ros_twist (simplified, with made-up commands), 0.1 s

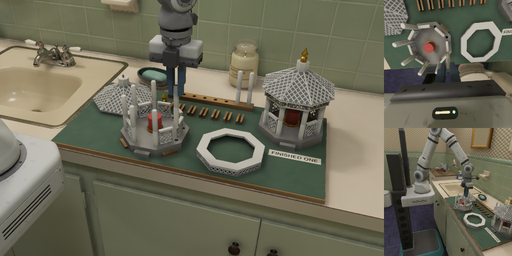R 397 -267 983, 0 0 -100, 5 -100 0, 11. Base. Camera -342 -560 1413, 78 27 -56, 34 -94 2

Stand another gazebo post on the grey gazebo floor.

twist: {linear: {x: -0.001, y: 0.001, z: -0.105}, angular: {x: 0.00, y: 0.00, z: 0.00}}
gripper: {position: 0.000}
cmd_vel: {linear: {x: 0.000, y: 0.000}, angular: {z: 0.00}}
